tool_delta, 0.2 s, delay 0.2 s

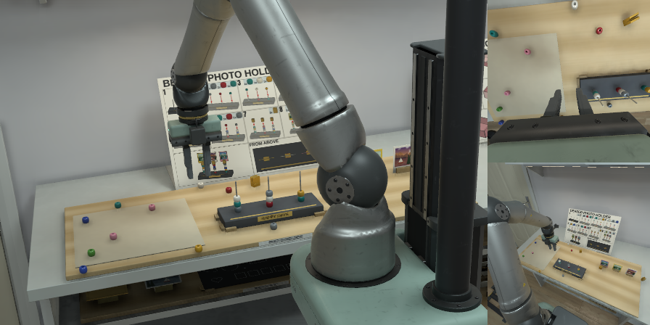R -137 554 1413, 0 100 0, 97 0 25, 28. Base. Camera 682, -2 36 93, 100 6 0

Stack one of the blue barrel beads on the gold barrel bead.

R528405517500500500500
